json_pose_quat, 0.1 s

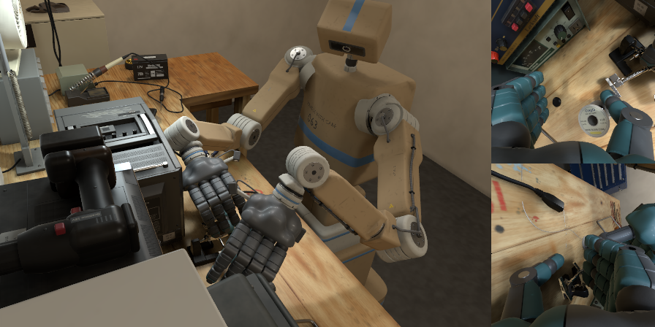R 596 259 954, -12 83 -54, 24 56 79, 38, tips 0 -32 180, 43 32 184, 14 32 184, -14 32 184, -43 32 184. L 656 427 981, 61 8 -79, -49 -74 -45, 110, tips 0 69 181, 43 -67 184, 14 -67 184, -14 -67 184, -43 -67 184. Camera 950 947 1670, -41 -71 -57, -88 47 5
{"right": {"position": [0.596, 0.259, 0.954], "rotation": [0.112, -0.080, -0.875, -0.464], "gripper": 0.038, "thumb": [0.000, -0.032, 0.180], "index": [0.043, 0.032, 0.184], "middle": [0.014, 0.032, 0.184], "ring": [-0.014, 0.032, 0.184], "little": [-0.043, 0.032, 0.184]}, "left": {"position": [0.656, 0.427, 0.981], "rotation": [0.150, -0.888, 0.325, -0.288], "gripper": 0.110, "thumb": [0.000, 0.069, 0.181], "index": [0.043, -0.067, 0.184], "middle": [0.014, -0.067, 0.184], "ring": [-0.014, -0.067, 0.184], "little": [-0.043, -0.067, 0.184]}}

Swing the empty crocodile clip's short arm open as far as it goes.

{"right": {"position": [0.596, 0.260, 0.943], "rotation": [0.124, -0.088, -0.877, -0.456], "gripper": 0.036, "thumb": [0.000, -0.033, 0.181], "index": [0.043, 0.030, 0.183], "middle": [0.014, 0.030, 0.183], "ring": [-0.014, 0.030, 0.183], "little": [-0.043, 0.026, 0.184]}, "left": {"position": [0.652, 0.423, 0.980], "gripper": 0.111, "thumb": [0.000, 0.070, 0.181], "index": [0.043, -0.068, 0.184], "middle": [0.014, -0.068, 0.184], "ring": [-0.014, -0.068, 0.184], "little": [-0.043, -0.068, 0.184]}}
